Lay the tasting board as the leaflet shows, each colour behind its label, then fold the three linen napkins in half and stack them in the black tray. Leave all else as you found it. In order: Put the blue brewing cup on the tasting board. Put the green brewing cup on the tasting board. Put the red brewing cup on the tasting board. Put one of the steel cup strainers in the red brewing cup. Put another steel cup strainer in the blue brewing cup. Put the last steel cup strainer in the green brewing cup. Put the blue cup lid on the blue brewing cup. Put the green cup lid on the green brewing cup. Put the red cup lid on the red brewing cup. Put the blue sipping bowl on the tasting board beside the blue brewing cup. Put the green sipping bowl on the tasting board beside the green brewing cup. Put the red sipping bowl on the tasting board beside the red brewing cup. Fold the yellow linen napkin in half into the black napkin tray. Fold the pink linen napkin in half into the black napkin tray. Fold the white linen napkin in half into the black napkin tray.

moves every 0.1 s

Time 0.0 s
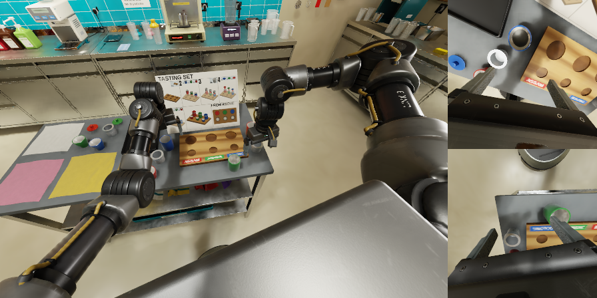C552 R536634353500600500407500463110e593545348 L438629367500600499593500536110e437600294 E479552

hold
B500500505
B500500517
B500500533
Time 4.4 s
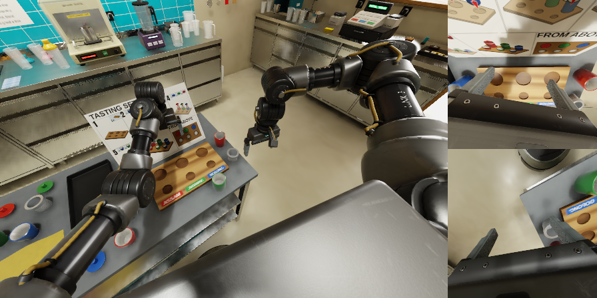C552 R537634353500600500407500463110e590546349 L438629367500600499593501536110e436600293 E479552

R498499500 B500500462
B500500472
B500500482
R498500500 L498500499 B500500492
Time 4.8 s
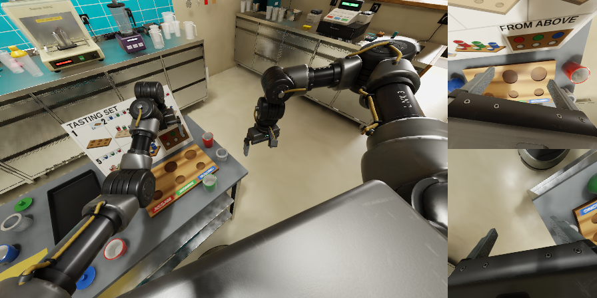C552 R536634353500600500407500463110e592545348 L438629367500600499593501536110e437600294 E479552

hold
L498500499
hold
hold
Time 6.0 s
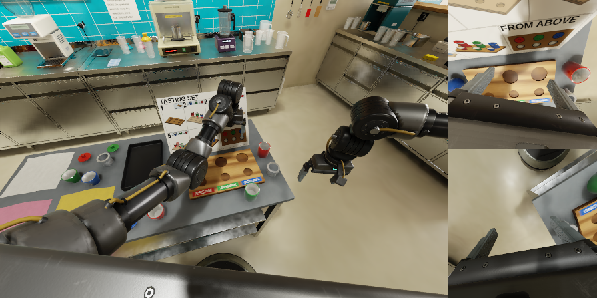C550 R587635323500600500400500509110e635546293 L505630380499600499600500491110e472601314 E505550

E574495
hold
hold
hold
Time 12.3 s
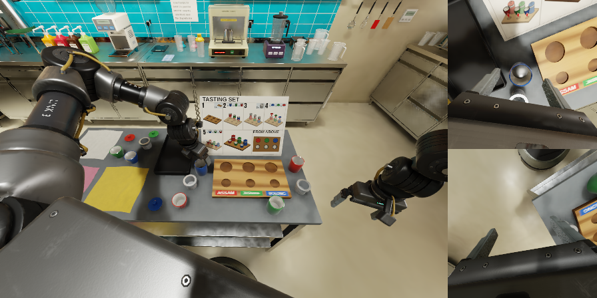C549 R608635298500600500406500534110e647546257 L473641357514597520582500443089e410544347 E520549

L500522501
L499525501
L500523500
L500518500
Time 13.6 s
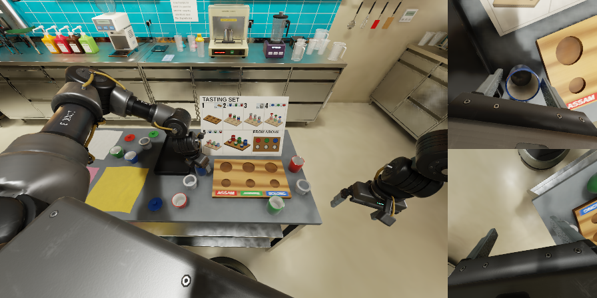C549 R608635298500600500406500534110e647547256 L473655358514597520582500443079e411555347 E520549

hold
hold
L500500499500500500496
hold
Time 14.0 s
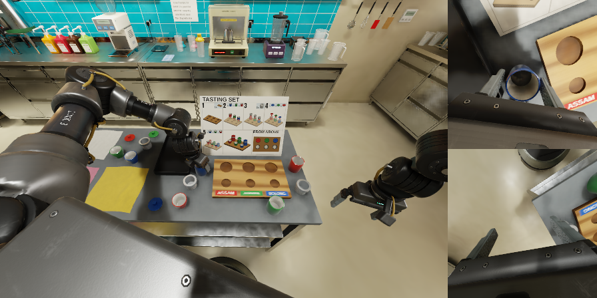C549 R608635298500600500406500534110e647546257 L473656358514597520582500443071e412555347 E520549

L500499500500500500496
hold
L500500500500500500496
hold
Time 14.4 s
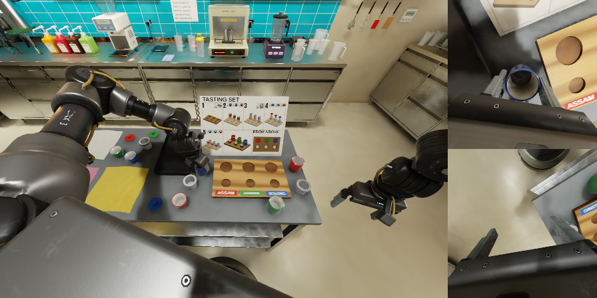C549 R608635298500600500406500534110e647546257 L473655358514597520582500443063e411555347 E520549

L500500500500500500496
hold
L500500500500500500496
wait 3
L500500500500500500496
hold
hold
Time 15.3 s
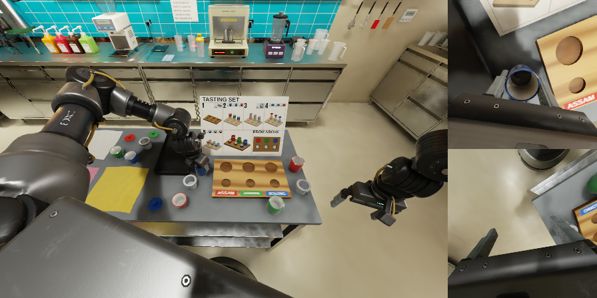C549 R608635298500600500406500534110e647546257 L473655358514597520582500443058e412555348 E520549

L500494500
L500487500
L501480500
L503477499
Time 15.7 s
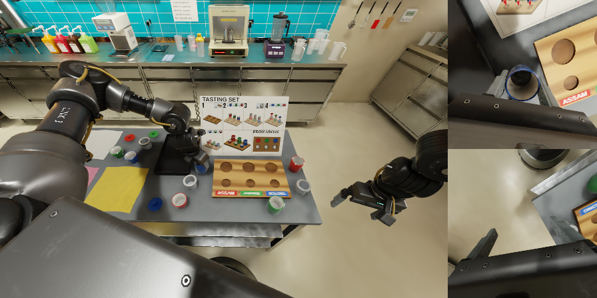C549 R608635298500600500406500534110e647546256 L473650358514597520582500443058e411551347 E520549

L512480500500501500500
L523485501500502500500
L534492501500502500500e536493509
L543497501500503500500e544495509
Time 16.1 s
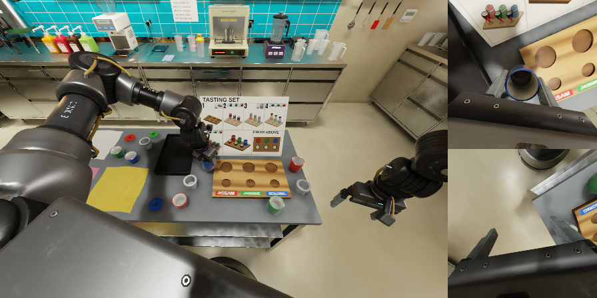C549 R608635298500600500406500534110e647547257 L483644358515597520581500441058e419547349 E520549

L547498501500503500500
L547498501500503500500
L546498501501503500500
L545498501500503500500
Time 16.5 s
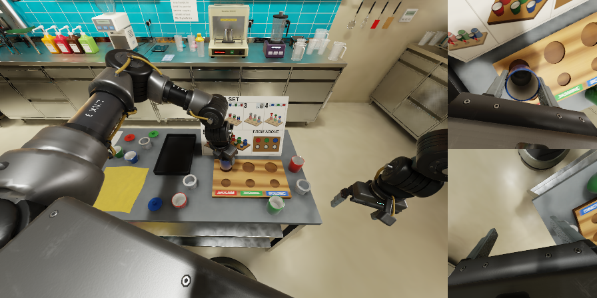C549 R608635298500600500406500534110e647546257 L506643359515597519578500437058e439547352 E520549

L547498501500503499500e544499498
L547498501500503500500
L547498501501504500500
L547498501501504500500
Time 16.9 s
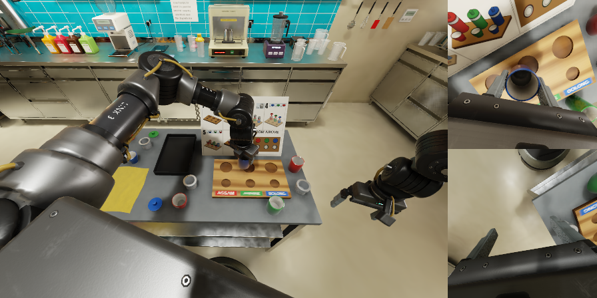C549 R608635298500600500406500534110e647547256 L524643359516597518575500433058e458548350 E520549

L547498501500503499500
L545498501500503499500e542502487
L545498501500503500500e543500484
L544498501501503500500
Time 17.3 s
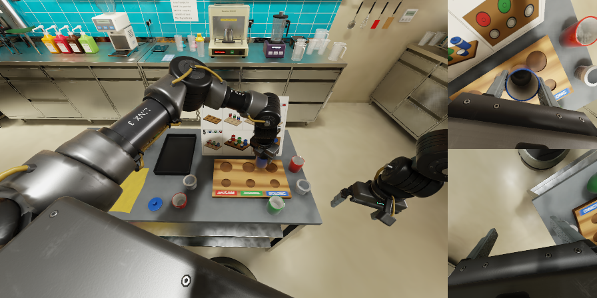C549 R608635298500600500406500534110e647546256 L547642360517597517571500429058e477549344 E520549

L539500500501503499500
L530504500
L518510501500501500500
L507515501
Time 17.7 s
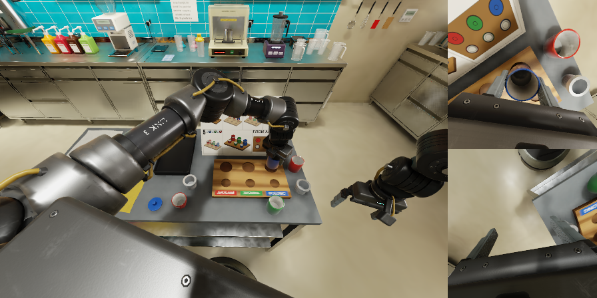C549 R608635298500600500406500534110e646546257 L558644360517597517569500428058e490553338 E520549

L502515500
L500511500
L500505500
hold
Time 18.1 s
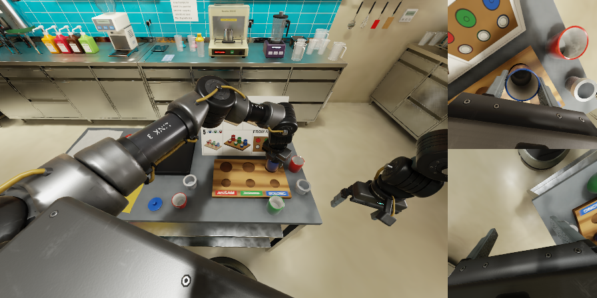C549 R608635298500600500406500534110e647546256 L558649360518597517569500428058e492557337 E520549

L499500499
hold
hold
L500502501
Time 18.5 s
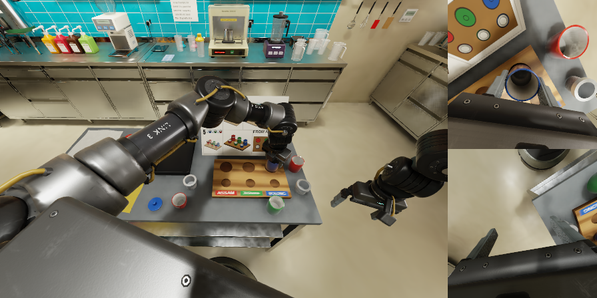C549 R608635298500600500406500534110e647546256 L558650360518597517569500428058e491557337 E520549

L500504501
L500506500
L500506500
L500505500
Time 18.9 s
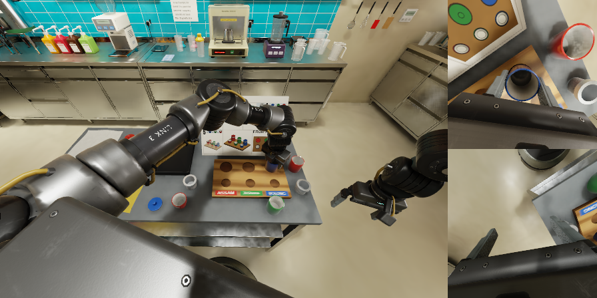C549 R608635298500600500406500534110e647546256 L558652361517597517569500428058e492559337 E520549

L500504500
L500505500
hold
hold
L500503500
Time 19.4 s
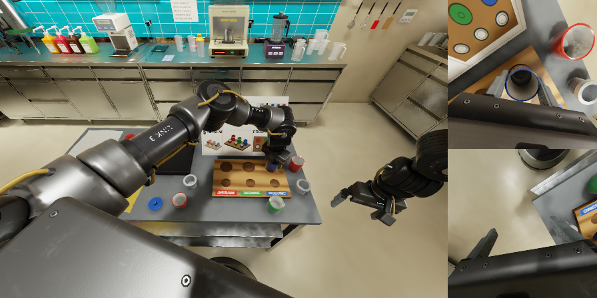C549 R608635298500600500406500534110e647546257 L559652361518597517569500428058e492559337 E520549

L500501500500500500522
hold
hold
hold
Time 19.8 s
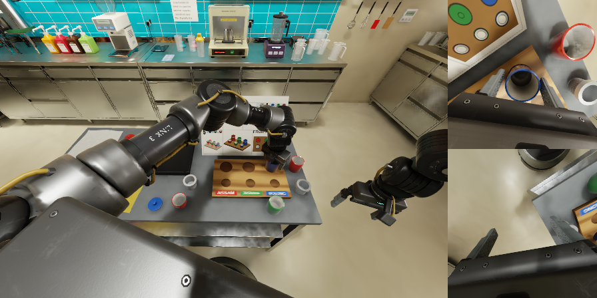C549 R608635298500600500406500534110e647546256 L558652361517597517569501428079e492559336 E520549

hold
hold
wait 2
R498500501500499500500 L500493500
R496500501501498500500e498495503 L500485500e498486501
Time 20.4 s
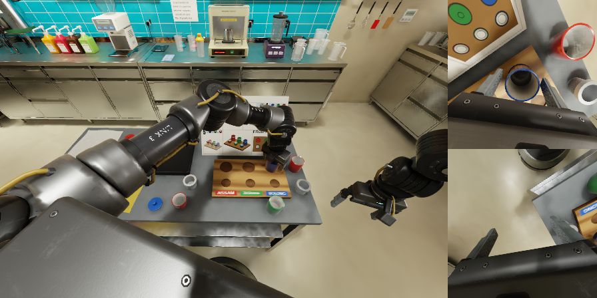C549 R608635298500600500406500534110e646546257 L558652361517597517569500428080e492558337 E520549

R494500501501498500500e497492504 L499477500
R492499501501497500500e498493504 L499472500
R491500501501496500500e496496506 L496468500
R491500502501496500497 L490468501
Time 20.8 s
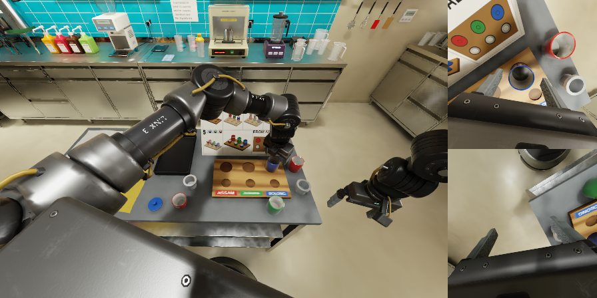C549 R604635298500600502404500529110e645544259 L558640361518597518569500428080e490549338 E520549

R490500503501495500500 L475478502499498501500
R488500504502494501495 L462488502498495501500
R486500503502494501500 L453495503497494501500e459492518
R485500503502494500500 L450498503497495501500e458492516
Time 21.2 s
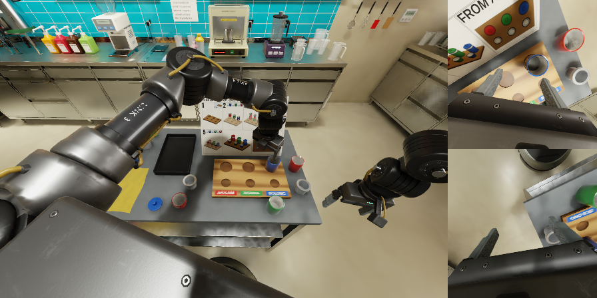C549 R600635300499600504402498521105e644544261 L543633361516597516573500432080e476543345 E520549

R484500504502493500500 L449499502498495502500
R484500504502493500497 L449498502498494502500
R484501504502492500500 L450498502498494502500
R482501504502492500500 L450499503498495502500e456495507
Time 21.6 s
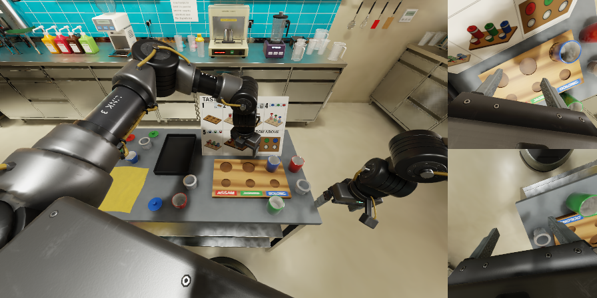C549 R593636302499600507401498510102e641544266 L521632362512598515579500438080e456541350 E520549

R482500504502492500500 L450499503498495502500e458494504
R482500504502492501496 L449498502497495502500e457495502
R482500504502491501500 L450498502497495502500e456497500
R482500504503491500500 L450498502498494502500e457497498
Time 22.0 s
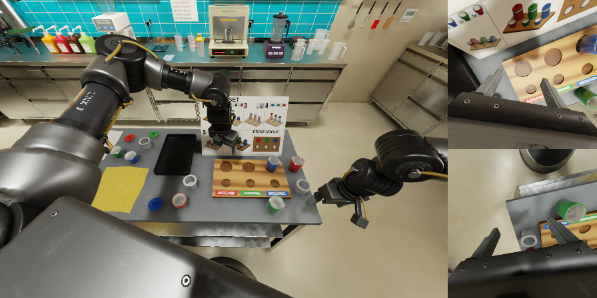C549 R586636303497600509400497499098e637545271 L502632363510599513583499444080e437539351 E520549

R482500504503492500500 L450499502498494502500e457498496
R482500504502492501497 L451499504498495502500e458498494
R482501504502492501500 L451501508498494501500e460501492
R483501504503492500500 L453502512498494501500e462503491
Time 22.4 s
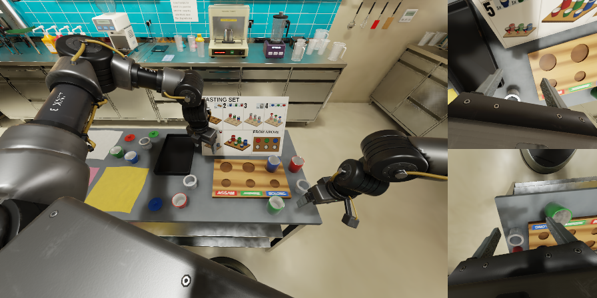C549 R578636305495599512401497486095e633546276 L480631365506599511587500451080e418539348 E520549

R482500504503492500500 L454504515498493501500e464503490
R482500504502492500496 L454505517498493501500e466504489
R482500505502492500500 L454505517498493501500e470505489
R482500505502492501500 L454505518498493501500e473504489
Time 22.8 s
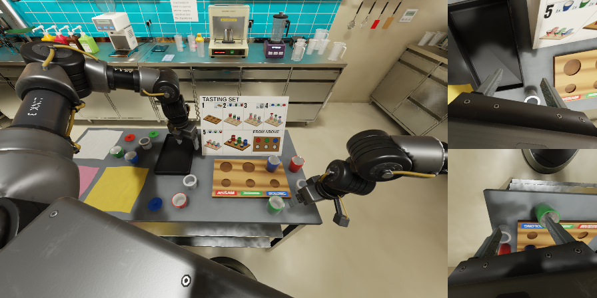C549 R569636307493599515404498472091e628546281 L456633373504600508592499461080e403541343 E520549

R482500504502492501500 L455505518499493501500e476502489
R483501503502492500497 L454505518499493501500
R484501503502492500500 L455504518499493501500
R485500504503492501500 L454505517498493501500
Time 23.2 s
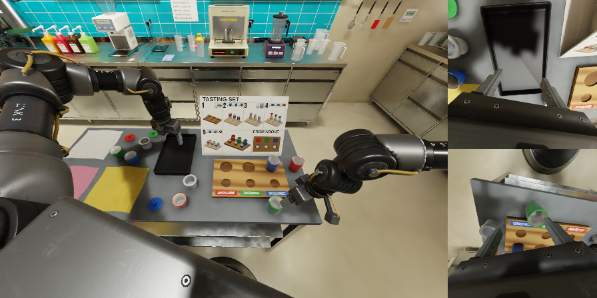C549 R561636309491598517408498460088e623547286 L436635381502600506596499472080e393542339 E520549

R486500504502493501500 L454505517498493500500
R487500503502494500500 L455505518499493501500
R488500502502495500500 L455505518499493501500e495502497
R489500502501495500497 L456505517498493501500
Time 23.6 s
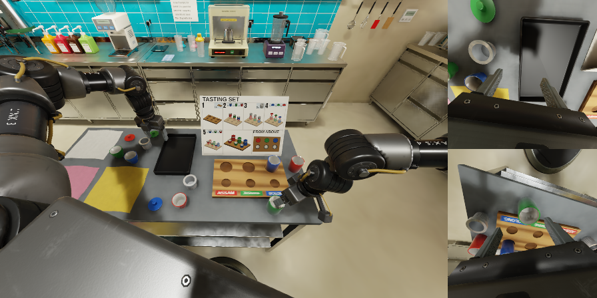C549 R556636310489597519412499452088e620548289 L418638387502600503598499481080e389544336 E520549

R490500502501496500500 L459504516499493501500
R492500502501496501500 L463505515499494501500
R494500501501497501500 L470503512499496501500
R495501501501497500500 L476502509500496501500
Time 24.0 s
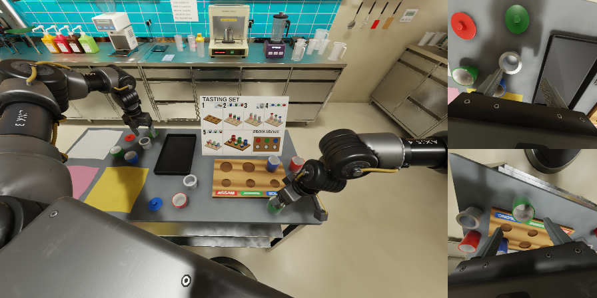C549 R552636311487597520415500447085e618549290 L399640394501600500600499491080e391547337 E520549

R495501500 L483501507500497501500
R496500500500499500500 L487501505
L493501503500499500500
hold
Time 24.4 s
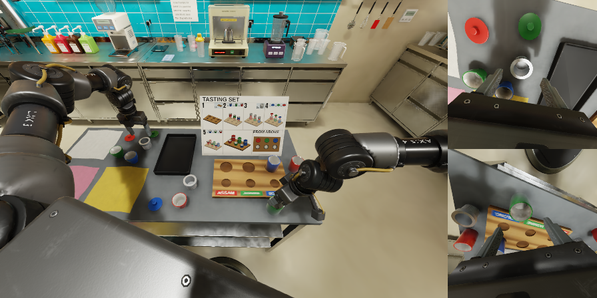C549 R550637311486597520417500445085e616549291 L393641397500600500600500494080e392549339 E520549

hold
hold
hold
R500505500
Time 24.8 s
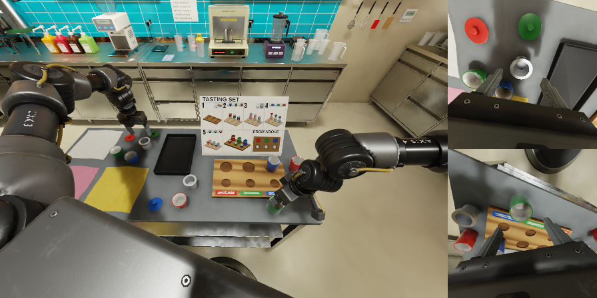C549 R550637311486597520417500445085e616549291 L393640397500600500600500494080e392549339 E520549

R500511500500500500497
R501516500
R501519500e501513501
R501522500
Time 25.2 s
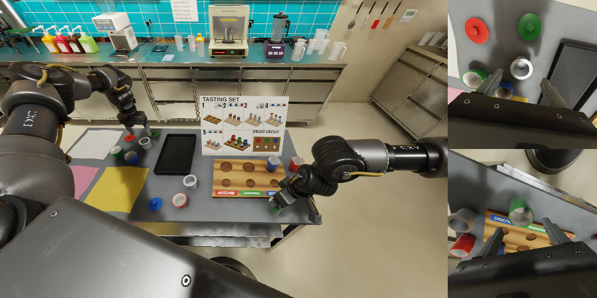C549 R550643311486597520417500445082e616554291 L393641397500600500600500494080e392549339 E520549

R500524500
R500522499
R500518500
R500514500
